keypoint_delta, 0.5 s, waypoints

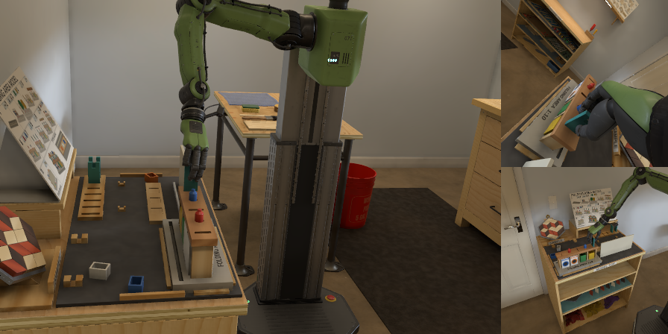R -109 517 1335, -14 98 -11, 27 -7 -96, 21, tips 15 29 124, 24 65 125, 6 65 125, -10 40 66. Base. Camera 701, 3 34 94, 100 -8 0

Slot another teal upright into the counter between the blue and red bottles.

R491485512516503481521493475t500499500m500500500r500500500 B500500500
